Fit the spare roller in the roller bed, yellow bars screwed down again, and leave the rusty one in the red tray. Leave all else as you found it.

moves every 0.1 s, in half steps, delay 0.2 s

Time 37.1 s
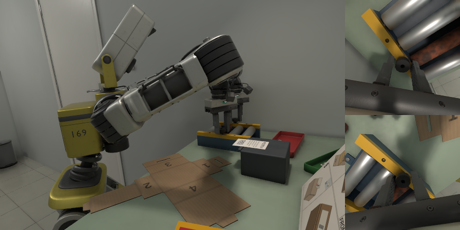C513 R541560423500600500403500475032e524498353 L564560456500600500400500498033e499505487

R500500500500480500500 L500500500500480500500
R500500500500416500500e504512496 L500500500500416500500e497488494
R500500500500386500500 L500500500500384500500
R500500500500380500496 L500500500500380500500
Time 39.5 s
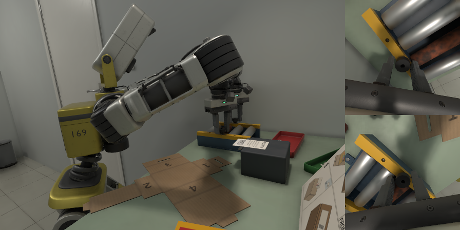C513 R541560423500600500401500485033e523496353 L564560456500600500400500508033e499505488

R500500500500480500500 L500500500500480500500
R500500500500416500500e506514497 L500500500500416500500
R500500500500386500500 L498500500500386500500
R500500500500380500500 L500500500500380500500
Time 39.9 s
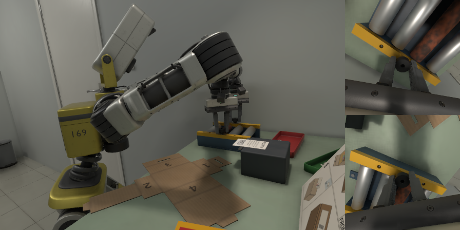C513 R541560423500600500403500478025e524497353 L564560456500600500400500501026e499505488

R500500498500378500500e506518497 L500500500500378500496
R502500500500380500500 L500500498500378500500e497486488
R500500500500380500500 L500500500500380500500
R500500500500384500500 L502500500500386500500
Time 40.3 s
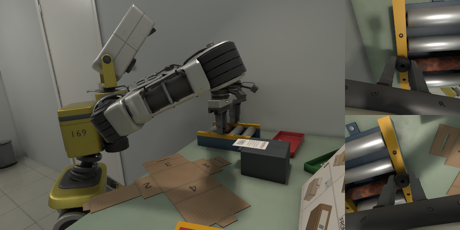C513 R541560423500600500456500410025e525501352 L564560456500600500437500422026e498503487

R500500500500410498500 L502500500500410500500
R502500500500448498510 L502500500500448500510
R500500500500520500507e498490502 L502500502500518500507
R500500500500584502500 L502500502500584498500
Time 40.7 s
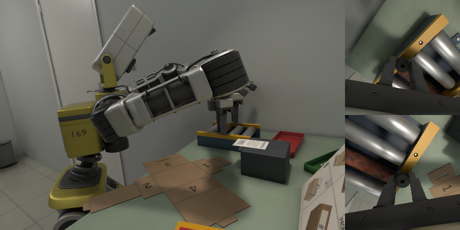C513 R541560423500600500520500402036e526505352 L564560455500600500496500400028e498502485

R500498500500614500500 L500500500500616498500
R500500500500620500500e492480503 L500500500500620500500
R500500500500620500500 L500500500500620500500
R500500500500620500500 L500500500500620500500
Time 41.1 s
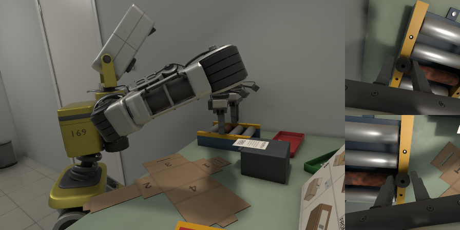C513 R541560423500600500449500414032e525501352 L564560456500600500430500428033e499504487

R498500500500622500500e492478503 L500500500500620500500
R500500500500616500500 L500500500500616500500
R500500500500590500500 L500500500500590500500
R500500500502552500490 L500500500500552500489
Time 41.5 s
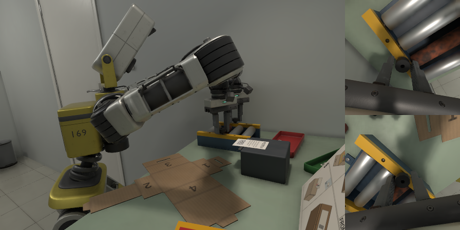C513 R541560423500600500401500485032e523497353 L564560456500600500400500508033e499506488

R500500500502480500500e500500498 L500500500500480500500e498492496
R500500500500416500500 L500500500500416500500
R500500500498386500500 L500500500500386500500
R502500500500380500500 L500500500500380500500
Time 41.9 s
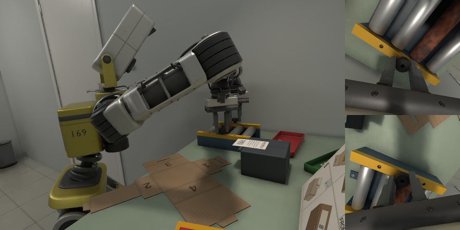C513 R541560423500600500403500478026e524497353 L564560456500600500400500501026e499505488

R500500500500380500496e506518497 L500500500500380500500
R500500500500380500500 L500500500500380500500
R500500500500378500500 L500500500500378500500
R502500498500384500500e506514499 L500500500502384500500e497488488
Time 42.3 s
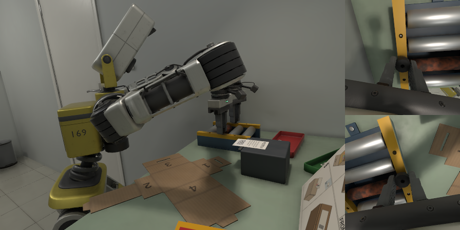C513 R541560423500600500456500410026e525502352 L564560456500600500437500423026e499503487

R500498500500410500500 L500498500502410500500
R500494500500440498500 L500496500500440500500
R500496500500470500500 L502496502500470500500
L502498502500490500500
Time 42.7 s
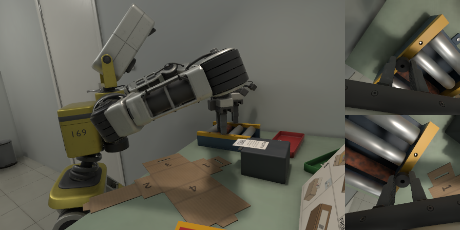C513 R541560423500600500522500402026e526504352 L564560455500600500499500400026e498501485

hold
hold
R500492500 L500490502
R498486496 L496478502
R490480479 L483458507
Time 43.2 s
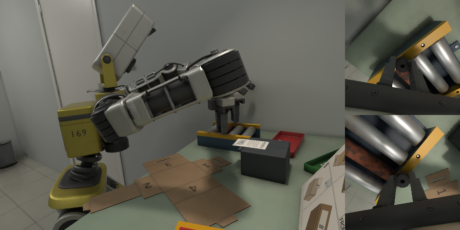C513 R541559423500600500526500403026e526504352 L564559456500600500503500400026e498501485

R477480458 L469442511
R465486437 L448432518
R456494422 L432432524
R453500412 L423432528e441432557
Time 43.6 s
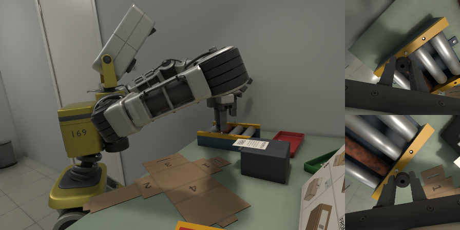C513 R538555417500600500526501403026e523503343 L559549458500600500503500400026e493492491

R452504408498500500500 L419432531e435438553
R450510407 L419432531
R451518412 L419430531
R462542429e445536433 L419430531
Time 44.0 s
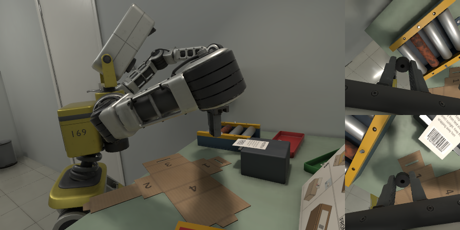C513 R528556398500600501526500403026e512508324 L543535464501600500503500400026e479479503

R474566450e460538454 L419432531
R486572475e480532476 L425436530
R495564492e495522492 L434444527
R500548500 L450460518
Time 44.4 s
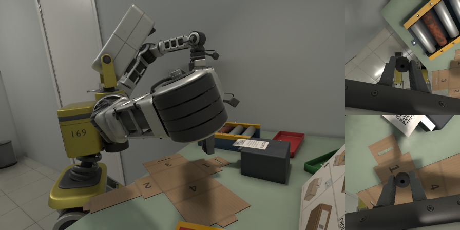C513 R520566384500600500526500403026e504516314 L525520470501600500503500400026e465472512

R502530500 L469474511
R502514500 L488488505
R500504500
hold
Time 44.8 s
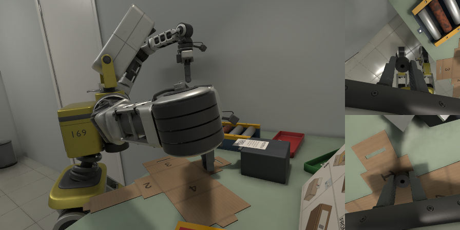C513 R520575384500600500526500403026e504518313 L516512474500600500503500400026e458471515

hold
L500500500
R500502500500500500513
hold
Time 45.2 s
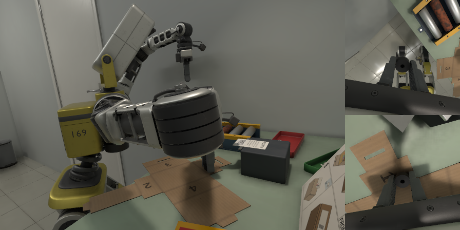C513 R520575384500600500526500403026e504518313 L516512474500600500503500400026e458471515

hold
hold
R500498500
R500486500
R500472500
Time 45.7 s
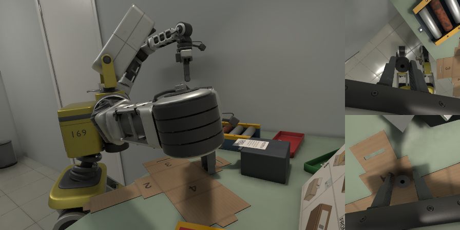C513 R520576384500600500526500403039e504518313 L516512474500600500503500400026e458471515

R500448502
R503428508500504500497
R516424529500518500500
R530432553500534500497
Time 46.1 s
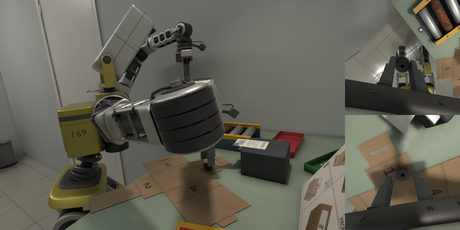C513 R520565384500600500525500403036e504515314 L516512474500600500503500400026e458471515

R544458578500550500500e556448575
R550484597500562500497e559448589
R554498603502566500500
R554502601502564500500
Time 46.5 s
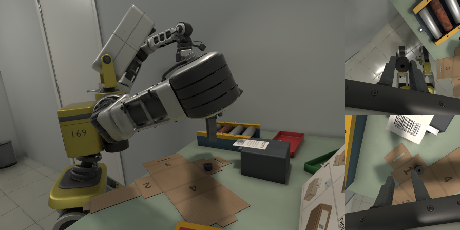C513 R529555400500600499490499400030e515504329 L516512474500600500503500400026e458470515

R550512593500560500500
R543524580500552498500
R530532553502534498500
R514536523502516500500
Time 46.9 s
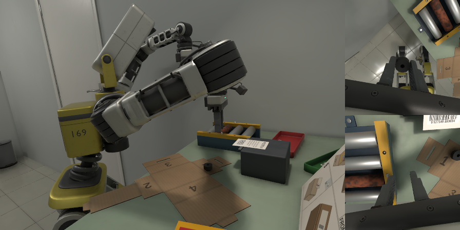C513 R539557420500600499449499414030e524501349 L516512474500600500503500400026e458470515

R505532506
R502526500500502498500
R500516500
R500508498500500500482
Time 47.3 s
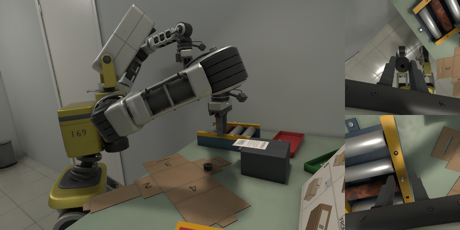C513 R541564423500600500442500418030e526503353 L516512474500600500503500400026e458470515

R500504498
R500502500
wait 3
R500490500e496488500
R500476500
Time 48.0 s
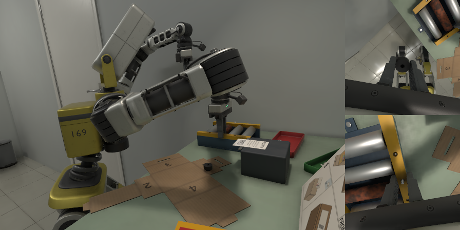C513 R541565423500600500442500418017e526504353 L516512474500600500503500400026e458470515

R500460500
R496454498
R481458484
R460468471
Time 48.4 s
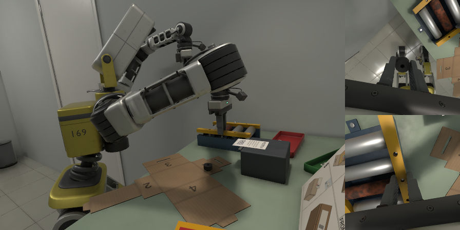C513 R541559423500600500442500418017e525500352 L516512474500600500503500400026e458470515

R440480455
R426492446
R419506439e468502433
R421522441e467506437
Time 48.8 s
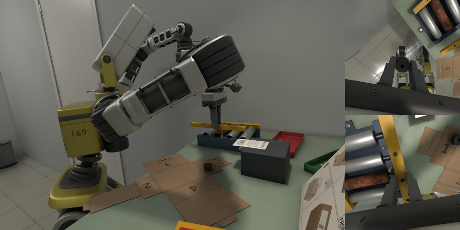C513 R531553415500600500442500418017e520498342 L516512474500600500503500400026e458470515

R438552455e482520456
R460578471e498532474
R481584486e509534491
R494572496e512528501
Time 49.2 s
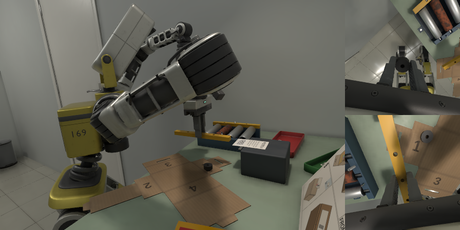C513 R517558405500600500442500418017e516500333 L516512474500600500503500400026e458471515

R500552500
R500532500
R500514502
R500504500
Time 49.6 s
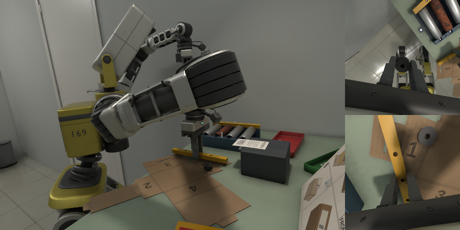C513 R515574403500600500442499418017e518507332 L516512474500600500503500400026e458470515

R500504500
hold
R500500500
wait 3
R500500500500500500512
hold
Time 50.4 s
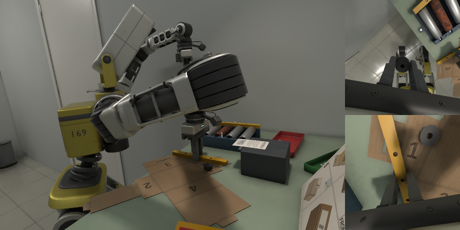C513 R515575404500600500442500418017e518507333 L516512474500600500503500400026e458470515

hold
R500492500
R500482500
R502458500
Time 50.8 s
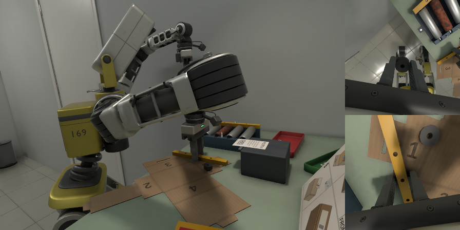C513 R515575403500600500442500418029e518507333 L516512474500600500503500400026e458470515

R504436502
R515426515
R530428531
R548448550e516468550
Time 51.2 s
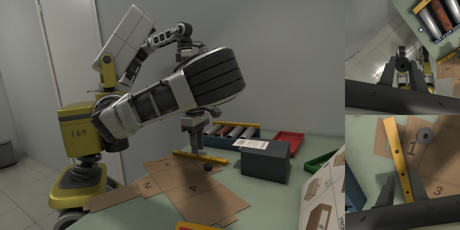C513 R515567404500600500442500418029e517504332 L516512474500600500503500400026e458470515

R561474565e527478566
R570492574e532488577
R572500576e529498579
R572502576e525500580
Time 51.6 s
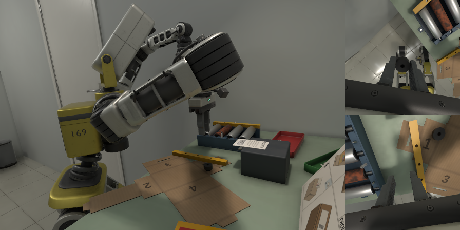C513 R527555416499600500442499418029e522498346 L516512474500600500503500400026e458470515

R572502576
R574502576
R574502576
R572502574
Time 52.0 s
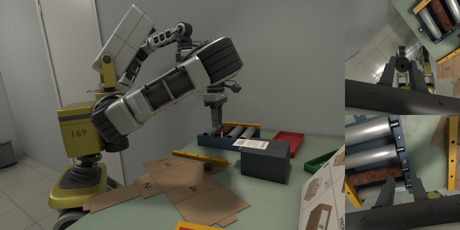C513 R542555432499600500442499418029e527499364 L516512474500600500503500400026e458470515

R568504572
R563512565
R557524559
R541532540
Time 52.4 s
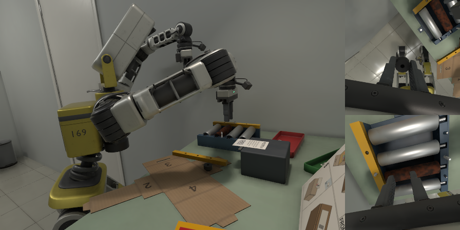C513 R557555448499600500442499418029e528504385 L516512474500600500503500400026e458470515

R520536520
R508532505
R502526500
R502516500
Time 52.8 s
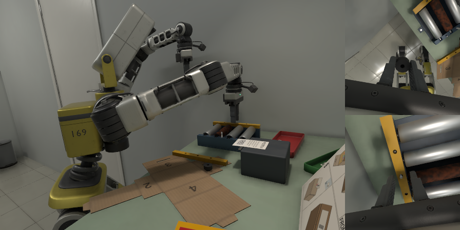C513 R564562455500600500442500418029e527509393 L516512474500600500503500400026e458470515

R500508500
R500504500
hold
R500500500500500500483
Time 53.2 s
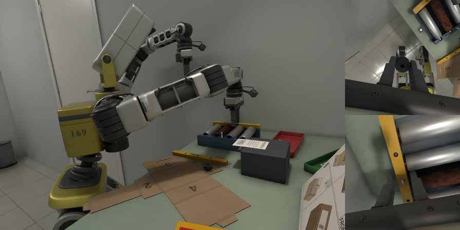C513 R564565455500600500442500418029e528510393 L516512474500600500503500400026e458470515

hold
hold
hold
R500500500500500500494
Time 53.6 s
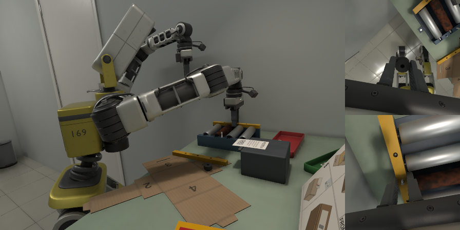C513 R564565455500600500442500418017e528510393 L516512474500600500503500400026e458470515

hold
hold
hold
hold
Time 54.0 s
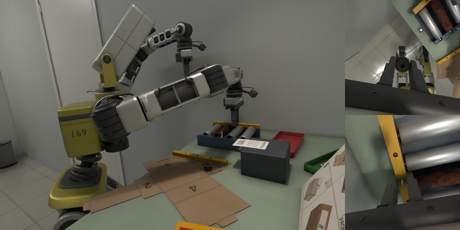C513 R564565455500600500442500418017e528510393 L516512474500600500503500400026e458470515

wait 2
R500488500
R500474500
R500460500
R496454498
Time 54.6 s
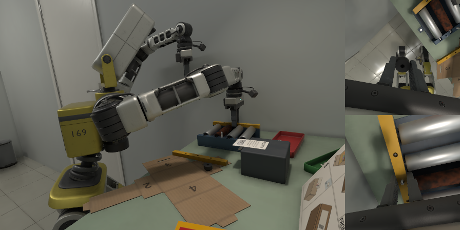C513 R564563455500600500442500418017e527509393 L516512474500600500503500400026e458470515

R483458485
R469466467
R452480450e505466422
R437490436
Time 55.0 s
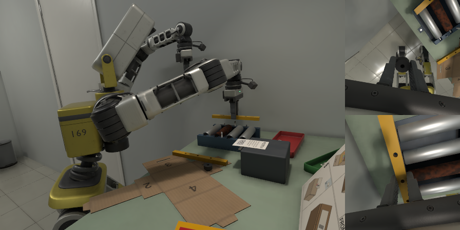C513 R561555453500600500442500418017e527504388 L516512474500600500503500400026e458470515

R428496428
R424498423
R424500423
R424502423
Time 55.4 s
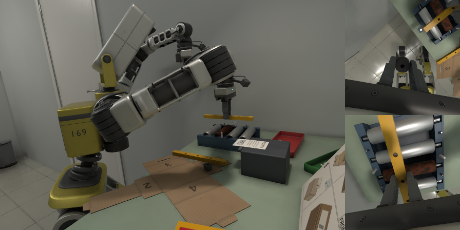C513 R548553439501600500442501418017e527498367 L516512474500600500503500400026e458470515

R426512426500500502500e479496418
R429528432e478500426
R448556449
R470580469
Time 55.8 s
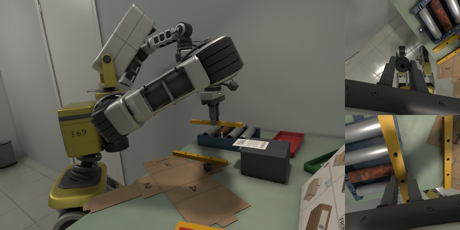C513 R532555423500600500442501418017e523498349 L516512474500600500503500400026e458471515

R489584487
R496570498
R500550500
R500532500
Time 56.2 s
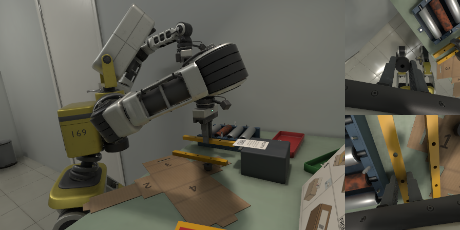C513 R526570417500600500442500418017e524505346 L516512474500600500503500400026e458470515

R500514500
R500504500
hold
hold
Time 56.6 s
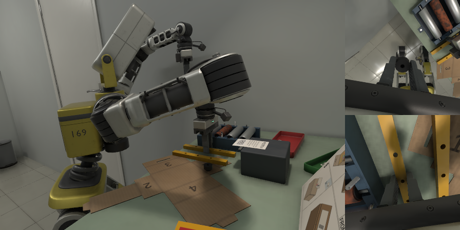C513 R526576417500600500442500418017e525507347 L516512474500600500503500400026e458470515

R500500500500500500512
hold
hold
hold
R500494500
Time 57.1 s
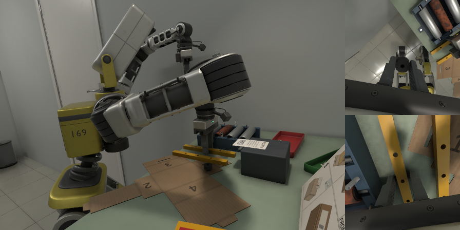C513 R526576417500600500442500418029e525507347 L516512474500600500503500400026e458470515

R500482500
R500462500
R502438502500502500500e487466493
R509426511502520500503
R522428526504546500500
